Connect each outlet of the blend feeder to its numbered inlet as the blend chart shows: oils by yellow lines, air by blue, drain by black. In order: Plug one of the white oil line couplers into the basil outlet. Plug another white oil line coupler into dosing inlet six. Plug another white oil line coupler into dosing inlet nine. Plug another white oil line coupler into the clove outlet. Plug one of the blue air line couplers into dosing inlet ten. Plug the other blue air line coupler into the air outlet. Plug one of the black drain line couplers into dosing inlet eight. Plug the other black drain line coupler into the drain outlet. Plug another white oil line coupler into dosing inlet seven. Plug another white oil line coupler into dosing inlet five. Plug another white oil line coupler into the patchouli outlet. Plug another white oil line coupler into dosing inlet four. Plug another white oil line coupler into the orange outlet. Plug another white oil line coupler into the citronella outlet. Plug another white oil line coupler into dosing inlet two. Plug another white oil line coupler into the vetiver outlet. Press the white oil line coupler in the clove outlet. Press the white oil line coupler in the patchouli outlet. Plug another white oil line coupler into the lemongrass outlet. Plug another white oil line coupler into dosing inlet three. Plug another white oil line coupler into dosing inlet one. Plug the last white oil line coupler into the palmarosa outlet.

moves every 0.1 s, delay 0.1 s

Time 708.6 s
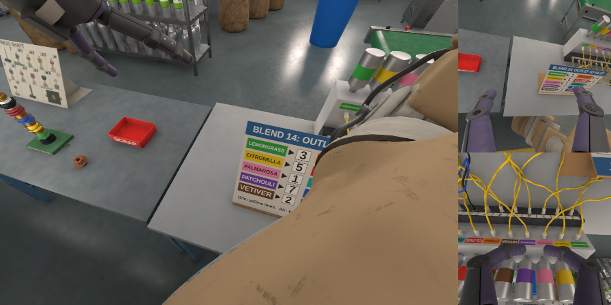C553 R641581341512591539404500529025t500479630i500521631e587483305 L465539324533581548594475478126t500575646i500426647e428487231 E455552

R501498493499505501500t500498500i500502500
R502497487497510502500t500490500i500509500e495499506
R502497484496513502500i500509500e493499509
R502498485495513502500e494500510
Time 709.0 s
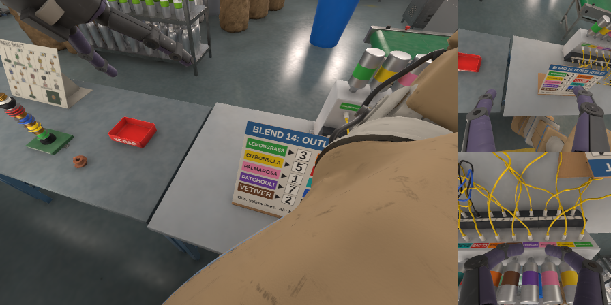C553 R641581338514593535407499538035t500474630i500525631e586482305 L465539324533581548594475478126t500575646i500426647e428487231 E455552

R503497485495513502500e494501512
R502498486496511502500e495503514
R502498491498507501500e498503510
R501498495
